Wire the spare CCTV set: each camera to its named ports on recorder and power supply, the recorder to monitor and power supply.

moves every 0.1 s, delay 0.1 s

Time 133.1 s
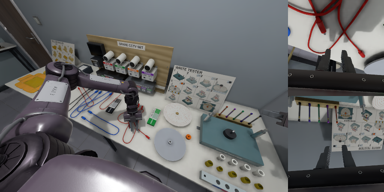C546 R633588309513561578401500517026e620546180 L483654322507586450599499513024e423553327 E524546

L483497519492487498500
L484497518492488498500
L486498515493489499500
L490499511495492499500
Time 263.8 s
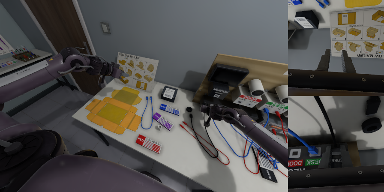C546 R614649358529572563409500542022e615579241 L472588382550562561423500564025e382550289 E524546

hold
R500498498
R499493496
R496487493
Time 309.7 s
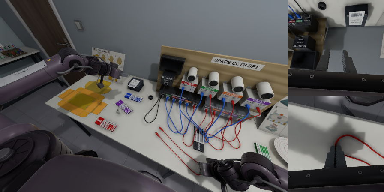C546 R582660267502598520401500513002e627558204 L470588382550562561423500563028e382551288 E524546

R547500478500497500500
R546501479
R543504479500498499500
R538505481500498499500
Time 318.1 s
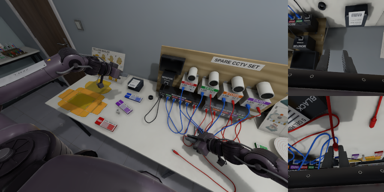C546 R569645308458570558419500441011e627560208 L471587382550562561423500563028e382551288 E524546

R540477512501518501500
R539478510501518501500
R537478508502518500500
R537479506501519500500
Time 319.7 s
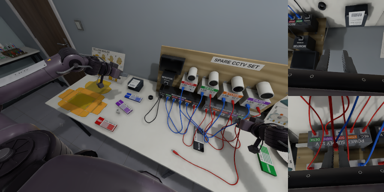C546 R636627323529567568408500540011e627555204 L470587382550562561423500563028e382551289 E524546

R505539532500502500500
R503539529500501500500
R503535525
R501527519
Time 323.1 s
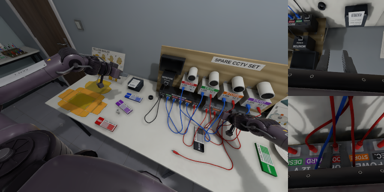C546 R641649345530570565409500542025e624564232 L470587382550562561423500563028e382551288 E524546

hold
R500498498
R499492495
R497484492
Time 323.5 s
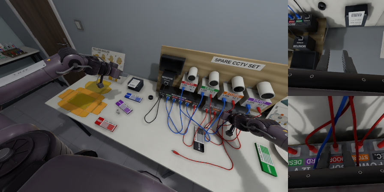C546 R641647344530570565409500542025e624563230 L470587382550562561423500563028e381551288 E524546

R496476484e506486484
R494471476
R492469468500499500500
R491468463500497500496
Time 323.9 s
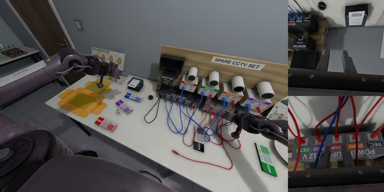C546 R638637336530570565409500542025e626559223 L470587382550562561423500563028e381551288 E524546

R490467461500495500500
R488469461500492500500
R482477462500488500500
R475484466500484501500
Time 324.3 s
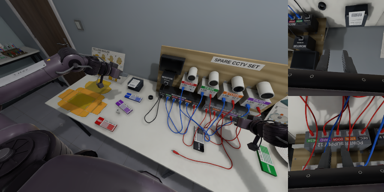C546 R632623318522569569405500530021e626554197 L470587382550562561423500563028e382551288 E524546

R470493471499482501500
R468500476499482500500
R467504480499482500500
R467506482499482500500
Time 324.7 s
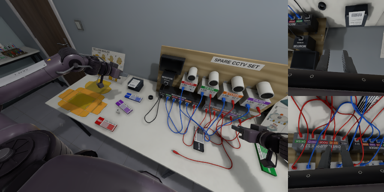C546 R618622307502570571400500503021e623554185 L471587382550562561423500563028e382551289 E524546

R466508483499482500500
R465509484499482500500
R464509485499482500500
R463510486499483500500
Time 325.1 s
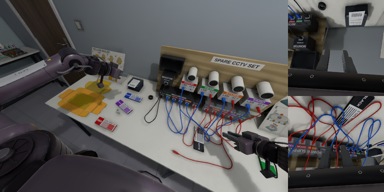C546 R602626300483572568403500475021e622554181 L471587382550562561423500563028e382551289 E524546

R462511487499483500500
R461512488499482500500
R460513489499482500500
R459514490499482500500
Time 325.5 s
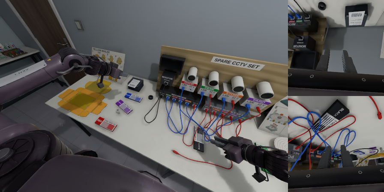C546 R587630296468572561412500453021e622554183 L471587382550562561423500563028e382551289 E524546

R458517491500482500500
R458519491500482500500e509504528
R458523491499483499500
R460525492499483499500
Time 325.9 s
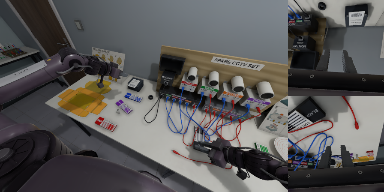C546 R568639292453573549428500431021e625556192 L471587382550562561423500563028e382551289 E524546

R461526491499484500500
R466524492500486499500
R476519494500490499500
R485513496500493500500
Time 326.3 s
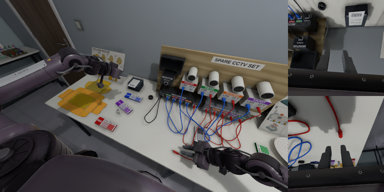C546 R552650289444574536446500416021e627560207 L471587382550562561423500563028e382551288 E524546

R493506497
R498501498
hold
hold
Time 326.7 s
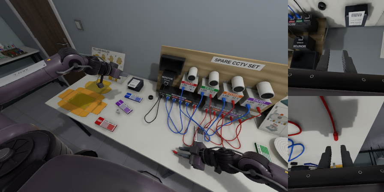C546 R549653289442574534450500414021e627562212 L471587382550562561423500563028e382551288 E524546

R498504501499500497500
R495510502497501495500
R494513502497502495500
R494514502497501495500
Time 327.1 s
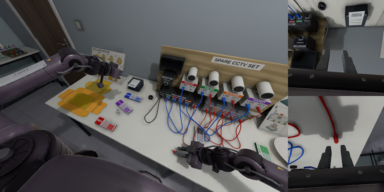C546 R548656290447578532448500414021e627564217 L471587382550562561423500563028e382551288 E524546

R496514501498501497500
R498512500
R500507499
hold
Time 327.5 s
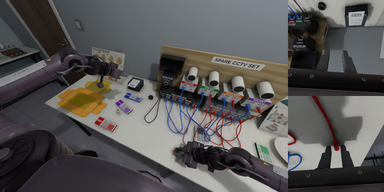C546 R546661290449580531447500415021e626566221 L471587382550562561423500563028e382551288 E524546

hold
R500499499500500500479
hold
hold
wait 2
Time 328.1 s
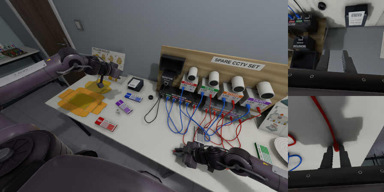C546 R546662290449580531447500415011e626566221 L471587382550562561423500563028e382551288 E524546

hold
R500498499
R501491499e501493501
R501482500500502500500
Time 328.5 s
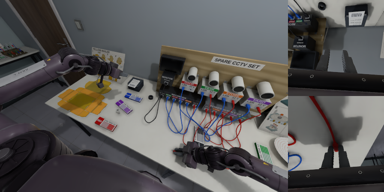C546 R546660290449580531448500415011e626565221 L471587382550562561423500563028e382551288 E524546

R501471503501506500500
R502462505501511501500
R503461507501514501500
R503463509501516501500
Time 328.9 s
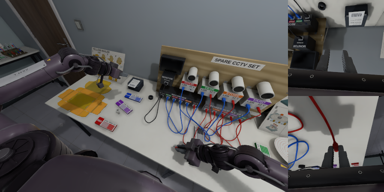C546 R547645293454580539435500424011e627560215 L471587382550562561423500563028e382551288 E524546

R503465511501517502500
R504466513502518502500
R505468515502518501500e501490504
R505468516502517501500e500488510
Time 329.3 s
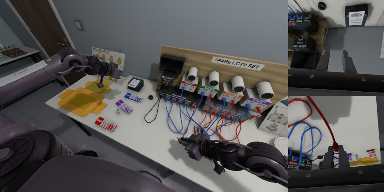C546 R549630299465578552417500444011e628556213 L471587382550562561423500563028e382551288 E524546

R505469518502517501500
R506471520502518501500
R507473522502518501500
R508476524502517501500
